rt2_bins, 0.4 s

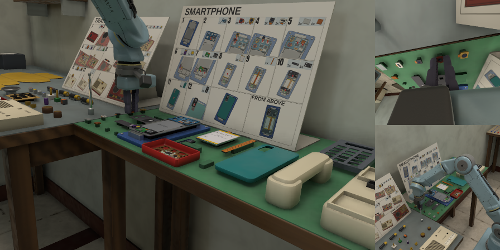R 600 84 21, 0 -1 -100, 100 2 0, 11. Camera 104 -597 222, 70 66 -28, 69 -72 4

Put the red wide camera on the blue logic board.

0 129 119 145 128 128 128 225
